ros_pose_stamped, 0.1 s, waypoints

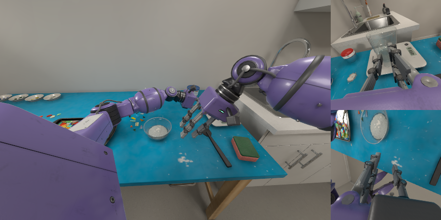R 475 190 142, -31 39 -87, 55 -67 -50, 42. L 799 259 83, 68 -66 -31, -70 -72 0, 21. Camera 191 59 438, 61 55 -57, 67 -74 0
right_pose: {position: {x: 0.4746, y: 0.1898, z: 0.1421}, orientation: {x: -0.911, y: -0.323, z: 0.085, w: 0.242}}
right_gripper: {position: 0.0421}
left_pose: {position: {x: 0.7995, y: 0.2587, z: 0.0827}, orientation: {x: 0.749, y: -0.303, z: 0.546, w: 0.222}}
left_gripper: {position: 0.0210}

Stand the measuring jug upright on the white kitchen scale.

right_pose: {position: {x: 0.4748, y: 0.1899, z: 0.1421}, orientation: {x: -0.913, y: -0.319, z: 0.085, w: 0.239}}
left_pose: {position: {x: 0.7996, y: 0.2585, z: 0.0810}, orientation: {x: 0.751, y: -0.306, z: 0.543, w: 0.218}}
left_gripper: {position: 0.0461}
